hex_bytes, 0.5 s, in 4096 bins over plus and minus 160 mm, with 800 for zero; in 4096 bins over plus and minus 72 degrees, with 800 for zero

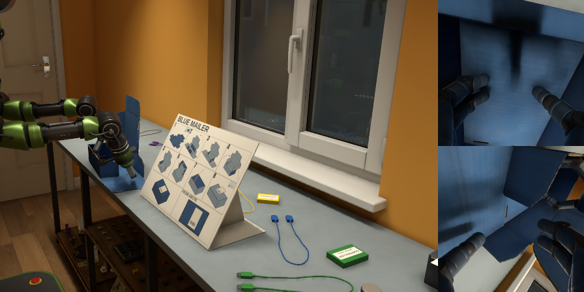R -319 469 1356, -8 57 82, -49 -74 47, 66, tips 0 -42 145, 12 41 147, -12 41 147. L -433 513 1531, 5 100 -8, 84 1 54, 53, tips 0 36 146, 12 -35 146, -12 -34 146. Base. Camera 533, 1 28 96, 100 -2 0

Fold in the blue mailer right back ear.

6CD87C9E07DB7D46947A88008008008008008008008008008008008008008008009148008008008007F3804800800800800800800
